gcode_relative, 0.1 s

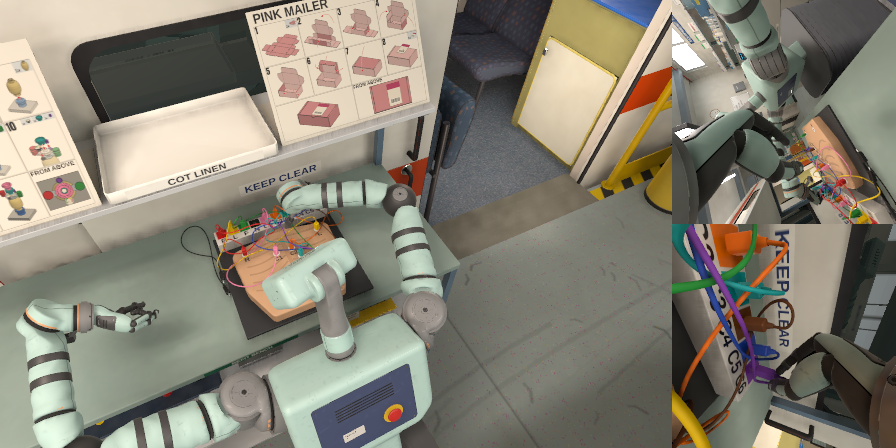R 688 -178 92, 5 -68 -73, 100 5 3, 3, tips 12 28 104, 13 50 106, 6 37 61. L 433 359 198, 50 -70 -51, 82 58 0, 16, tips 13 -19 104, 13 -60 106, 5 -36 62. Base. Camera -221 177 1096, 58 -27 -76, -44 -90 -2

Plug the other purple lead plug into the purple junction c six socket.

T1 G91 G1 X0.3 Y-0.2 Z0.5 A0.0 B0.0 C0.0 S9.1
T2 G91 G1 X0.0 Y0.0 Z0.0 A0.0 B0.0 C0.0 S16.2
